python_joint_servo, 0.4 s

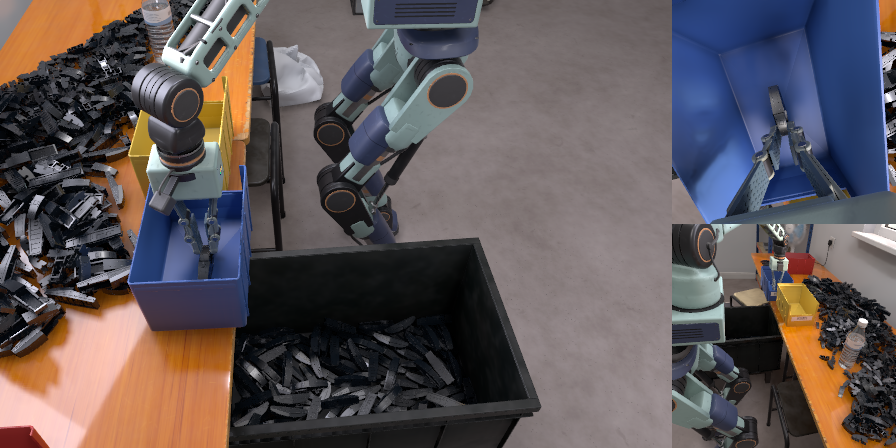R joints -63 76 -18 46 20 60 138, 401 559 739, -1 0 -100, 100 0 -1, 13. Torso joints 342. Camera 241 1172 1431, -6 -68 -73, -100 7 2
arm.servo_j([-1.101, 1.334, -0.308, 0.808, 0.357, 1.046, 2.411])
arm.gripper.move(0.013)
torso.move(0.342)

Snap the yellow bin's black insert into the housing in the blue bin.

arm.servo_j([-1.096, 1.372, -0.307, 0.772, 0.358, 1.044, 2.417])
arm.gripper.move(0.000)
